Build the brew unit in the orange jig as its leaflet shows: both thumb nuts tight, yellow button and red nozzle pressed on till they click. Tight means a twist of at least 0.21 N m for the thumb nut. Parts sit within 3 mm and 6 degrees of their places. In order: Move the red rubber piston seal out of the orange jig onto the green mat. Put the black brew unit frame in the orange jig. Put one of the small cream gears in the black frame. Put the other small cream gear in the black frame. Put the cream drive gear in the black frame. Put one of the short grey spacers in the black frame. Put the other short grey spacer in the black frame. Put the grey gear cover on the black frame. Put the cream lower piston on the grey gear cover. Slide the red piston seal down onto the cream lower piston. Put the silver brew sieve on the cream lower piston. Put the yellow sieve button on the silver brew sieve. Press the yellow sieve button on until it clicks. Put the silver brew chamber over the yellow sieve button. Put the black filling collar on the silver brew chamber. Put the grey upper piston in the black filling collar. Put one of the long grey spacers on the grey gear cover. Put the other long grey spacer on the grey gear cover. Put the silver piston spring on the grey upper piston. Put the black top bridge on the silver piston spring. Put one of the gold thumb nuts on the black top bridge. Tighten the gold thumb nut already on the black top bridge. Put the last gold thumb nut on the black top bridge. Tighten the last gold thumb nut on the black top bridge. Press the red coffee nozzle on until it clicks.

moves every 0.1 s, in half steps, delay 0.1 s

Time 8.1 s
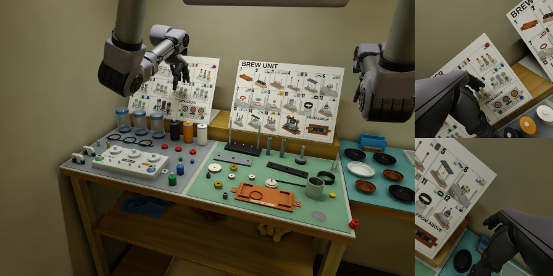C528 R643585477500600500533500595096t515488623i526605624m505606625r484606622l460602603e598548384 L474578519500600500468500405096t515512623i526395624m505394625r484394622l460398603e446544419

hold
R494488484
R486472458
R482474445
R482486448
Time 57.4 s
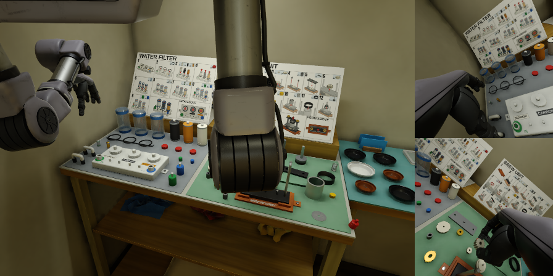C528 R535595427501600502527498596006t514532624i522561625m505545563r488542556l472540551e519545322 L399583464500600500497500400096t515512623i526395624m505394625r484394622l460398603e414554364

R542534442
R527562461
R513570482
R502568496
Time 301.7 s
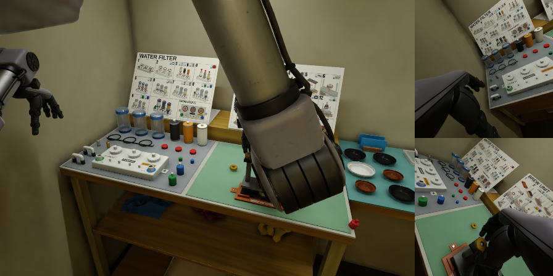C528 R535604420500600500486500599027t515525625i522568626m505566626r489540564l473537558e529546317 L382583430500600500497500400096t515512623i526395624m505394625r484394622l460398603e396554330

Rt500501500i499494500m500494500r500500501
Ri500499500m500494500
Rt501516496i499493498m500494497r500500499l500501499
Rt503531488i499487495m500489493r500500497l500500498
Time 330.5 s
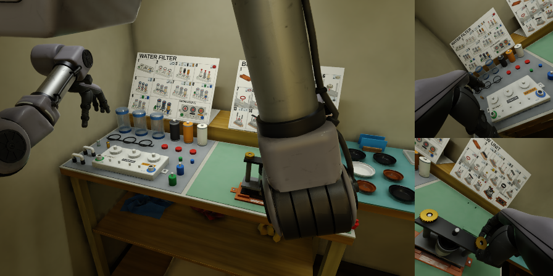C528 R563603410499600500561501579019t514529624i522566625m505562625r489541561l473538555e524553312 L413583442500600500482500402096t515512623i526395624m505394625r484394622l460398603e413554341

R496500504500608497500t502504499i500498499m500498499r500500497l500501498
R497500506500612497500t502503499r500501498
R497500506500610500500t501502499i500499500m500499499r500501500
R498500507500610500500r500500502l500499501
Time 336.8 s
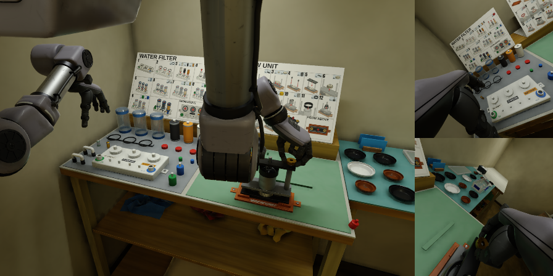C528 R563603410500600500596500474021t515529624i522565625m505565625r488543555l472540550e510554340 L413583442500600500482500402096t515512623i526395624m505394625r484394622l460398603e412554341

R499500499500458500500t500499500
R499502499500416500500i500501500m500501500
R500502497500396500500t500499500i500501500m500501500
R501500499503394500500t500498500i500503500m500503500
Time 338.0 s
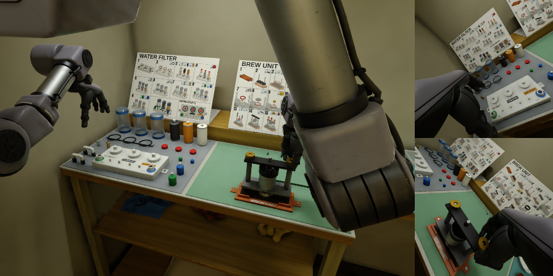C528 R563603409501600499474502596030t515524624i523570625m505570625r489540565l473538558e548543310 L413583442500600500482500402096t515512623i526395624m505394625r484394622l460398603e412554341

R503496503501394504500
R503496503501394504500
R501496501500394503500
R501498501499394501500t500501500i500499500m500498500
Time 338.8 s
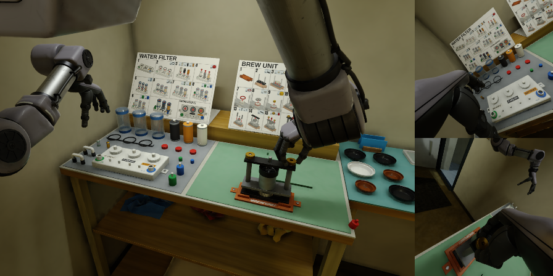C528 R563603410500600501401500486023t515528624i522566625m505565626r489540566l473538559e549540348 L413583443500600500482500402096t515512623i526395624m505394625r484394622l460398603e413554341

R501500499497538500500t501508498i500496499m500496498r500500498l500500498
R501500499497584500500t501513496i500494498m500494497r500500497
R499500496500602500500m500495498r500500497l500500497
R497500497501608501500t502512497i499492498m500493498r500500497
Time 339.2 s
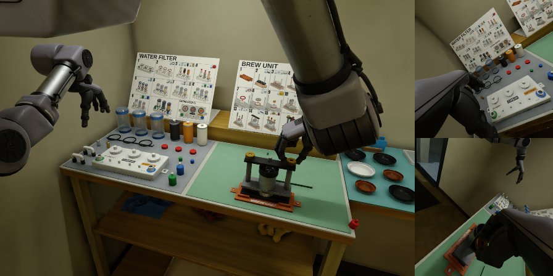C528 R563603410501600499406501534020t514530624i522565625m505564624r489540563l473538557e553541334 L413583442500600500482500402096t515512623i526395624m505394625r484394622l460398603e412554341

R497500497501608501500t503512497r500500497l500500498
R499500499501606501500m500494498r500500497l500500498
R499500499503608500500t503512497i499494498r500501497l500500498
R496500498503604500500t503511497m500495498r500501497l500501498
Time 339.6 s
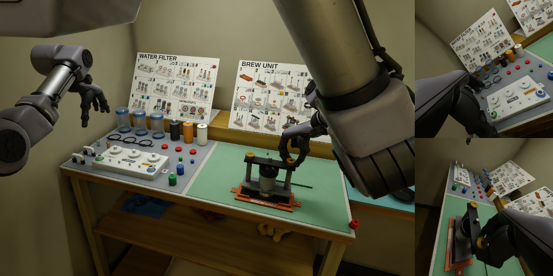C528 R563603410500600499459501591019t515530624i522565625m505563625r489540559l473538554e552541313 L413583442500600500482500402096t515512623i526395624m505394625r484394622l460398603e412554341

R494500500501606499500t502509498i500494499m500496499l500501498
R496500501501606499500r500501498l500501498
R496500501501606499500l500501498
R499500501501604499500t502508498i500496499m500497499r500501499
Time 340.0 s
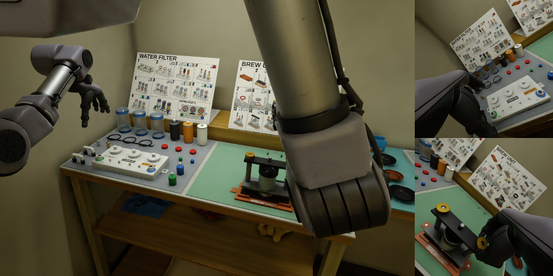C528 R563603410499600499536501593020t514529624i522565625m505563625r488542556l473539552e532550309 L413583442500600500482500402096t515512623i526395624m505394625r484394622l460398603e412554341

R497500503500606497500t502507499r500501500l500501499
R497500503500608497500t502505499i500497499m500498499
R498500504499606499500r500500501l500500501
R498500504499608499500t502504499i500498500m500499500r500500502
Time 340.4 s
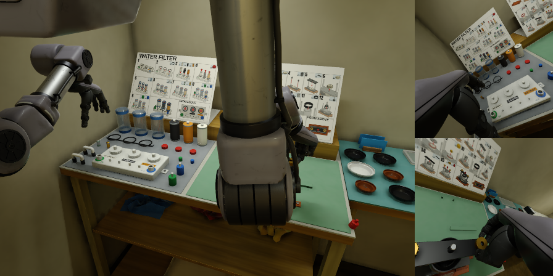C528 R563603410499600500592501539021t515529624i522565625m505563625r488543556l472540551e514556322 L413583442500600500482500402096t515512623i526395624m505394625r484394622l460398603e413554341

R500500503499606499500r500499502l500499502
R500500503499598499500t502505499
R500498503499562499500i500498499
R500498503t502504499r500500501
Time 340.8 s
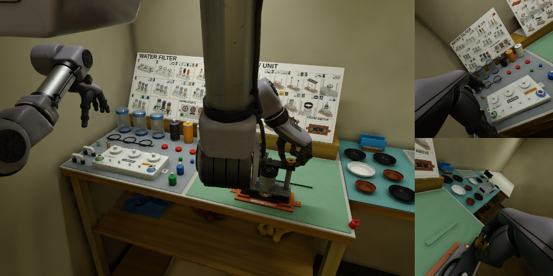C528 R563603410500600501597501475021t515528624i522565626m505563625r488542558l473539553e510555339 L413583442500600500482500402096t515512623i526395624m505394625r484394622l460398603e413554341

R500500500499504499500l500500501
Rr500500501
Rt502507499i500497499m500498499
Rt502508498i500496499m500497498r500500499l500500499
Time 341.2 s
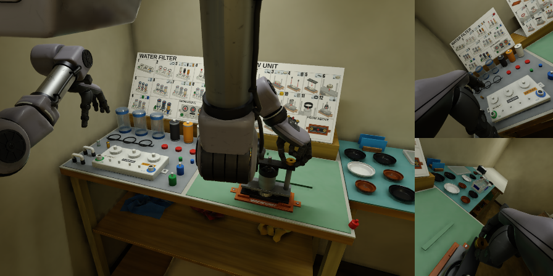C528 R563603410500600500596500473021t515528624i522565625m505563625r488542559l473539554e510555340 L413583442500600500482500402096t515512623i526395624m505394625r484394622l460398603e412554341

Rr500501498l500501498
Rt501504499i500498499m500498499r500500499l500500499
R501500501t500499500i500500501m500500501r500500501l500500501
R501500501500478500500i500501500m500501501
R500500500500434500500t500499500m500501500
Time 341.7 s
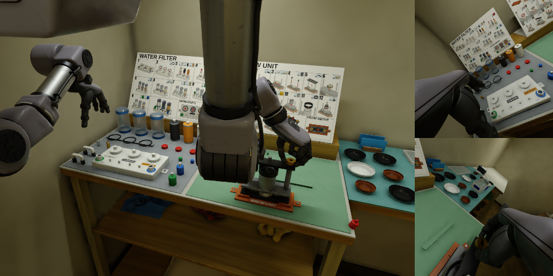C528 R563603410500600500597500476022t515528624i522566626m505564625r488542559l473539553e510555338 L413583442500600500482500402096t515512623i526395624m505394625r484394622l460398603e412554341

R499502499500406500500t500499500i500501500m500501500
R499500499500396500500t500498500i500502500m500501500
R500498500500394500500t500497500i500503500m500503500
R500498497501394501500i500502500
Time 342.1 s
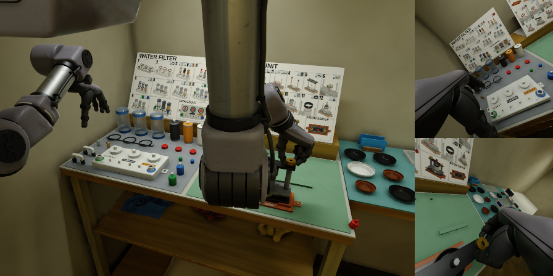C528 R563603410500600499590500544026t515526624i522568625m505566626r488542559l472539554e515555320 L413583442500600500482500402096t515512623i526395624m505394625r484394622l460398603e412554341

R500500497501396501500m500504500r500499502l500499502
R501498499501396501500r500498504l500499503
R501498499501396501500r500499505l500499504
R501498499501394501500r500499504l500499503
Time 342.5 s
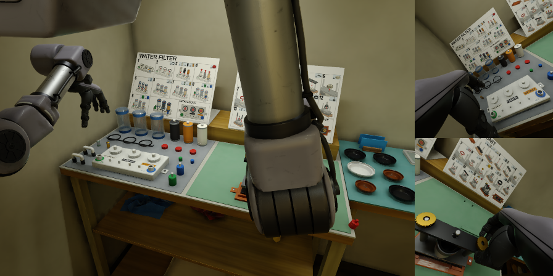C528 R563603410501600499532501595030t515524624i522570626m505570625r489540562l473538556e535549309 L413583442500600500482500402096t515512623i526395624m505394625r484394622l460398603e412554341

R501500499500394503500r500500503
R503498500500394503500l500500501
R503498500500394503500l500500501
R501498499498396504500
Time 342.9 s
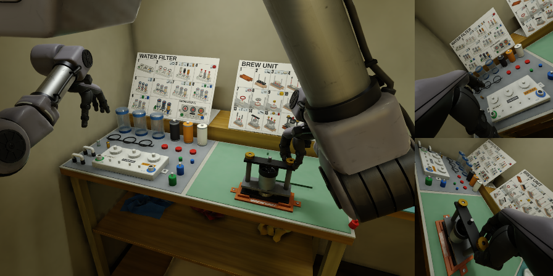C528 R563603410502600500455501589031t515524624i522570626m505570625r489540566l473538559e553541315 L413583442500600500482500402096t515512623i526395624m505394625r484394622l460398603e412554341

R500498500498394504500
R501498501500396503500
R501498501499396501500t500503500i500496500m500496500
R501498501496392501500t500504500i500495500m500495500
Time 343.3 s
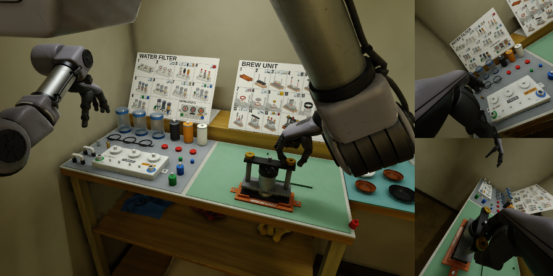C528 R563603410501600501405501531030t515524624i522569626m505570625r489540566l473538559e553541336 L413583442500600500482500402096t515512623i526395624m505394625r484394622l460398603e413554341

R499496501496416501500t500504500m500495500
R497496500496460501500t501500500i500498499m500499499
R500500497497512500500t501504499i500496499m500498499r500500499l500500499
R501500499499564499500t501509498i500495499m500496498r500500497l500500497
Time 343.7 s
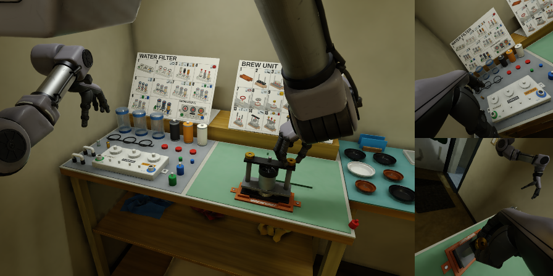C528 R563603410500600501401500485024t515527624i522566625m505566625r489540566l473538559e549540347 L413583442500600500482500402096t515512623i526395624m505394625r484394622l460398603e413554341

R502500496500596500500
R500500497500606500500t501508498i500494498m500495498r500500497l500500498
R499500499501608501500t501509498i499493498m500494498r500500497l500500498
R499500499501608501500t501510497l500500498
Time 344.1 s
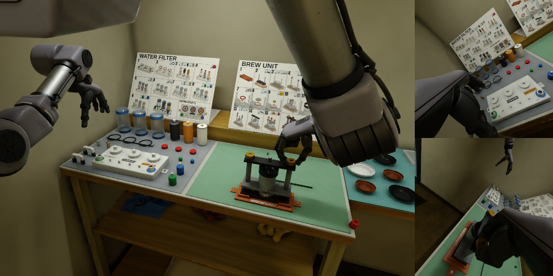C528 R563603410501600499415502552021t515530624i522565625m505565625r489540562l473538556e555540324 L413583442500600500482500402096t515512623i526395624m505394625r484394622l460398603e412554341

R499500499501606501500r500500497l500500498
R499500499503604500500t502510497l500501498
R499500499503606500500r500501497l500501498
R499500501501606499500
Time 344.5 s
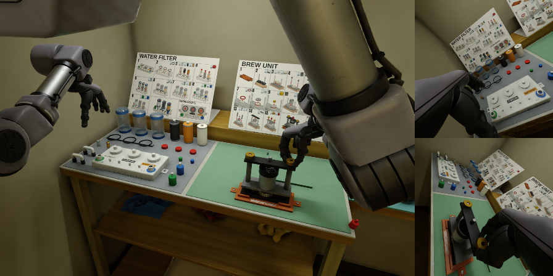C528 R563603410500600499477501597020t515530624i522565625m505565625r489540559l473538553e546544309 L413583442500600500482500402096t515512623i526395624m505394625r484394622l460398603e412554341

R499500501501608499500r500501498l500501498
R497500500501608499500
R499500501500606497500
R499500501499608499500r500501499l500501499
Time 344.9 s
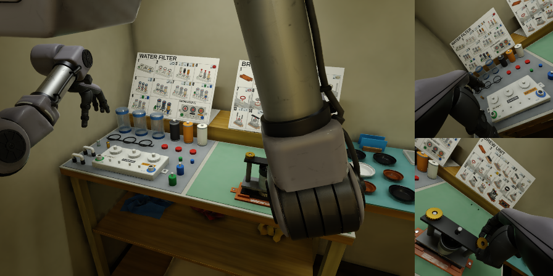C528 R563603410499600500553500585020t515530624i522565625m505565625r488542556l472539551e524553313 L413583442500600500482500402096t515512623i526395624m505394625r484394622l460398603e413554341

R499500501499610499500
R499500501500608497500
R499500501499606499500
R501500501499608499500
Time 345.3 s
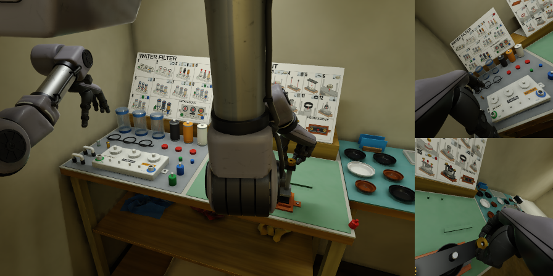C528 R563603410499600501598500521020t515530624i522565625m505565625r488543556l472540551e511556330 L413583442500600500482500402096t515512623i526395624m505394625r484394622l460398603e413554341

R500500503499584499500
R499498501499540499500
hold
Rt502508498i500495498m500496498
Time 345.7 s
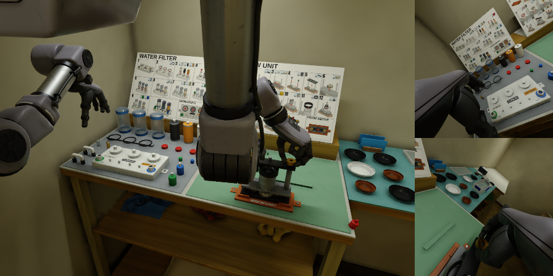C528 R563603410500600500596500474020t515529624i522565625m505565625r488543556l472540551e510555340 L413583442500600500482500402096t515512623i526395624m505394625r484394622l460398603e413554341

Rt502506499i500496499m500497499
hold
hold
hold
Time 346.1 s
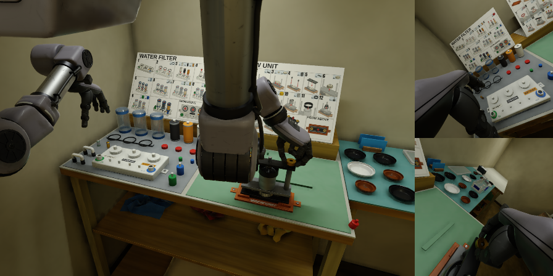C528 R563603410500600500596500474021t515529624i522565625m505565625r488543556l472540551e510555340 L413583442500600500482500402096t515512623i526395624m505394625r484394622l460398603e412554341

hold
Rt501503499i500498499m500498499
R499500501500494500500t500499500i500499500m500499500
R499500501500456500500i500501500m500501500
R500500500500416500500t500499500
R500500497500398500500t500499500i500501500m500501500
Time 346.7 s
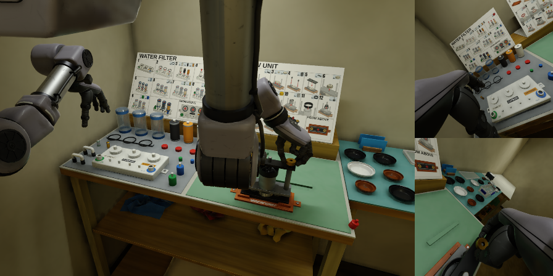C528 R563603411500600500600500505024t516528624i522566625m505566625r488543556l472540551e510556332 L413583442500600500482500402096t515512623i526395624m505394625r484394622l460398603e412554341

R500498497500394500500t500499500i500502500m500502500
R500498497500396500500t500497500i500503500m500503500
R500500497501394501500t500498500m500502500r500500501l500500501
R501500499501394501500t500498500r500499505l500499504
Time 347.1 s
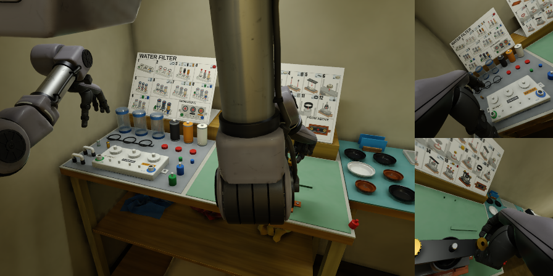C528 R562603410500600499566501575029t515525624i522569625m505569625r488543556l472540551e521554314 L413583442500600500482500402096t515512623i526395624m505394625r484394622l460398603e412554341

R501498499501396501500r500497506l500499504
R501498499501394501500t500499500r500498507l500499505
R501498499501394501500r500499505l500499504
R503498497500394503500r500500504l500499504
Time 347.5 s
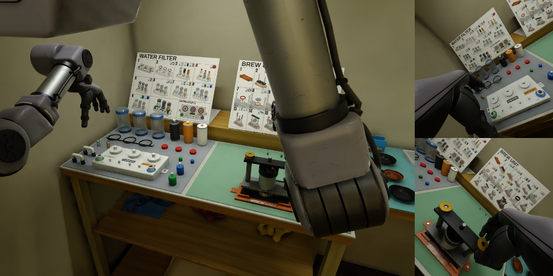C528 R563603410502600499493501600030t515525624i522570625m505569625r489540564l473539557e543546309 L413583442500600500482500402096t515512623i526395624m505394625r484394622l460398603e412554341

R504500499500396503500
R503498500500394503500
R501496501500396503500
R501496501498394504500
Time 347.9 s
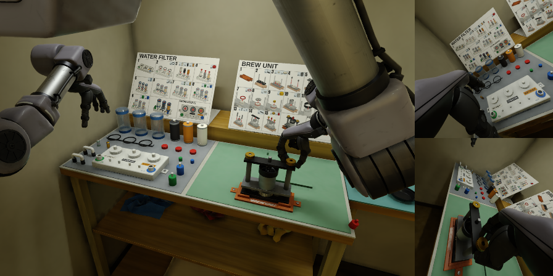C528 R563603410502600500424501565030t515524624i522570625m505569625r489540566l473538559e555540322 L413583442500600500482500402096t515512623i526395624m505394625r484394622l460398603e413554341

R501498501497394503500i500499500m500498500
R500498503499394501500t500504500i500495500m500495500
R499498501499402501500
R500498500496438501500
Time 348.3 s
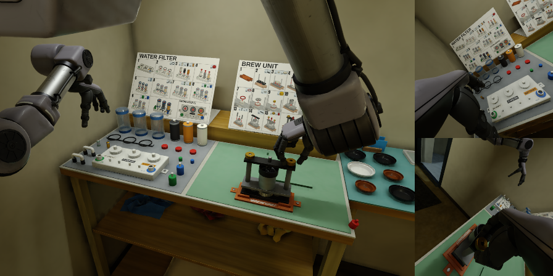C528 R563603410500600502400500494024t515527624i522566625m505565625r489540566l473538559e550541346 L413583442500600500482500402096t515512623i526395624m505394625r484394622l460398603e413554341

R500498500497484500500t499500500i500499500
R500500497497540500500t500505499i500497499m500497499r500500499l500500499
R500500497499584499500t501511497i500494498m500495498r500500497l500500497
R500500497500600500500t502513497i499493498m500494498
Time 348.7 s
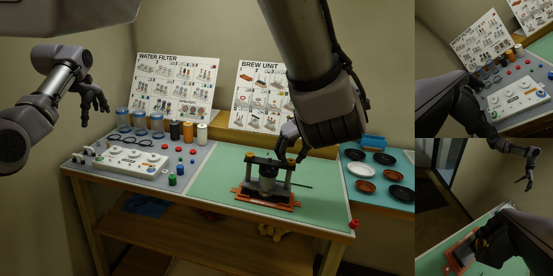C528 R563603410501600500401501515021t515528624i522565625m505564625r489540565l473538558e552541340 L413583442500600500482500402096t515512623i526395624m505394625r484394622l460398603e412554341

R500500497501606501500m500493497r500500497l500500498
R499500499501606501500t502512497r500500497l500500498
R499500499501608501500l500500498
R499500499503608500500r500500497l500500498
